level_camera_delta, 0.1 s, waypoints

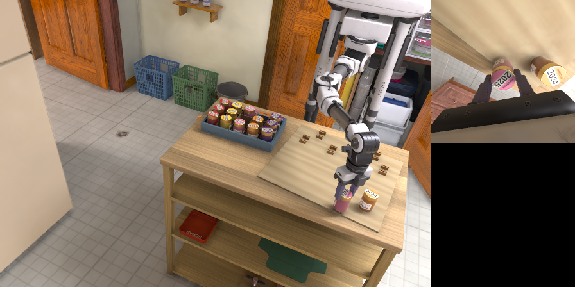R 498 854 871, 0 100 0, 94 0 35, 47. Base. Camera 1783, 4 60 80, 100 -6 0

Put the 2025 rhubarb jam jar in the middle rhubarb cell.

R484475526500500500490 B500500500
